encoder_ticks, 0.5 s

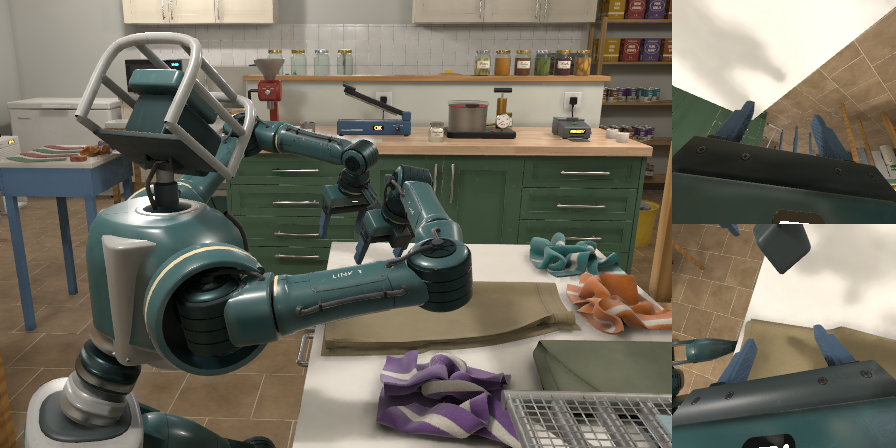R joints 99 23 -82 93 -69 69 -20, 450 56 901, -1 57 -82, 100 1 0, 80. L joints 127 34 -116 98 104 -106 -35, 450 245 903, 0 47 -88, -100 0 0, 79. Torso joints 186. Base. Camera -111 -995 1312, 39 88 -28, 91 -41 0
3177,2313,1117,3105,1263,2831,1818,80,3490,2429,729,3168,3229,841,1649,79,186,0,0,2048

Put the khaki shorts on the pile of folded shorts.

3176,2313,1117,3105,1263,2830,1817,80,3490,2429,729,3168,3229,841,1649,79,186,12,0,1931
